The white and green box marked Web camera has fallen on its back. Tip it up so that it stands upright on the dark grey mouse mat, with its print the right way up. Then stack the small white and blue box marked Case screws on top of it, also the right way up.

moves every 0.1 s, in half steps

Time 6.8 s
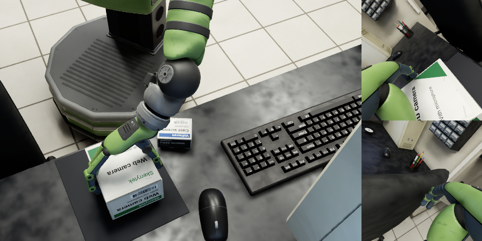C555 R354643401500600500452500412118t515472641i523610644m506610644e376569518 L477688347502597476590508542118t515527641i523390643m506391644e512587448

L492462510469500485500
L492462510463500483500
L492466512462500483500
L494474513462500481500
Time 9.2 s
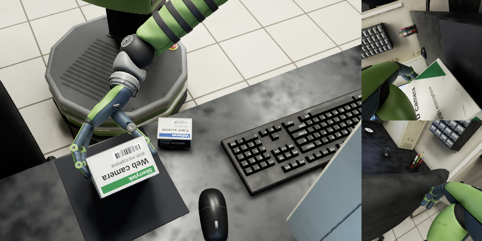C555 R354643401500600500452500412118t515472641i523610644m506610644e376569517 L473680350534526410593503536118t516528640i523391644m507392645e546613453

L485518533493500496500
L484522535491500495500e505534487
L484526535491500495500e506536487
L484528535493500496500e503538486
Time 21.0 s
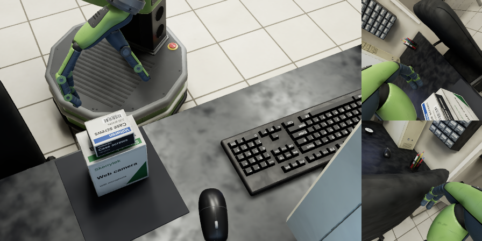C555 R354643401500600500452500412118t515472641i523610644m506610644e376569517 L471642369514594469591500541118t515525642i523393644m506392644e520567479

L500488536
hold
hold
hold
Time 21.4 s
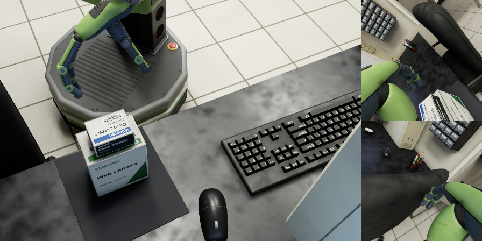C555 R354643401500600500452500412118t515472641i523610644m506610644e376569517 L471641372514594469591500541118t515525642i523393644m506392644e518564484

hold
hold
hold
hold
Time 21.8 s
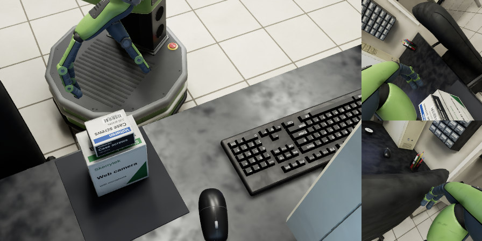C555 R354643401500600500452500412118t515472641i523610644m506610644e376569517 L471641372514594469591500541118t515525642i523393644m506392644e518564484

hold
hold
hold
hold
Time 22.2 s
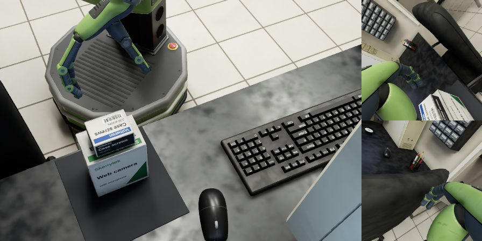C555 R354643401500600500452500412118t515472641i523610644m506610644e376569517 L471641372514594469591500541118t515525642i523393644m506392644e518564484

done
